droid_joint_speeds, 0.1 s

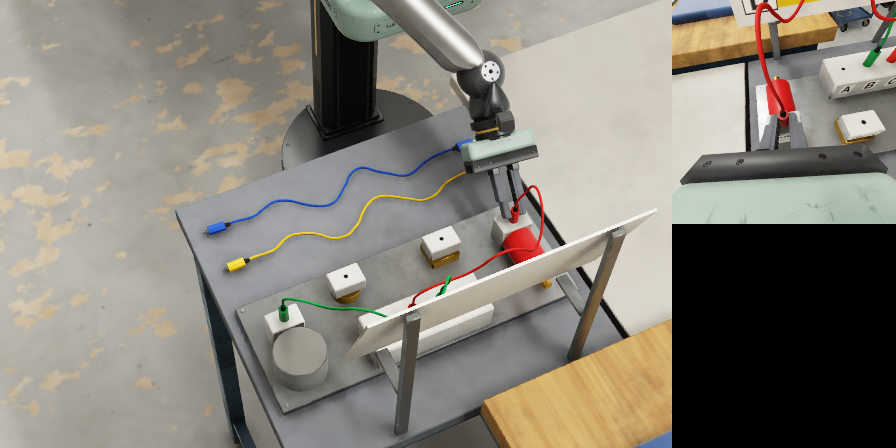R joints 52 50 62 112 54 -35 98, 688 -65 83, 78 -8 -62, -10 -100 0, 14. Torso joints 476. Camera 1527 -732 1566, -52 22 -83, 40 92 0

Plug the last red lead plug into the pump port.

[0.00, 0.00, 0.00, 0.00, 0.00, 0.00, 0.00, 0.77, 0.000]
